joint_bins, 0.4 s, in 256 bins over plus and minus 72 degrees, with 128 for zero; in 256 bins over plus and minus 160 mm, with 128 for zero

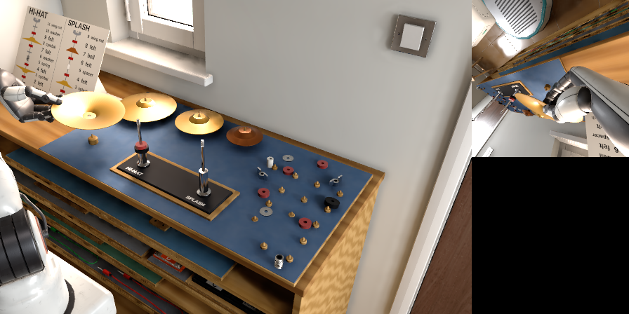R joints -64 52 54 -97 139 -107, 470 396 134, 46 -89 5, 2 -5 -100, 0, tips 22 56 176, 30 74 178, 6 75 177, -17 72 173, -39 73 155. Torso joints 365. Base. Camera -180 -644 752, 68 45 -58, 56 -83 2

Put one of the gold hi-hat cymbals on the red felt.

128 128 128 127 129 127 0 128 128 128 128 128 128 128 128 129 128 128 128 128 128 128 128 128 128 128
